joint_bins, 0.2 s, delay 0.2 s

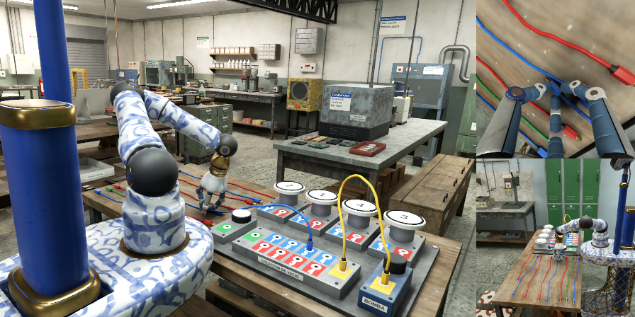R joints -72 64 -73 127 91 77 35, 404 179 881, -1 34 -94, 4 -94 -34, 18, tips 0 -16 147, 14 10 146, -15 9 147. Torso joints 569. Base. Camera -373 -605 1363, 74 62 -26, 64 -76 3

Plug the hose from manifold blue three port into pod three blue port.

130 128 129 128 129 129 127 0 128 129 127 126 127 126 130 126 126 128 128 128 128
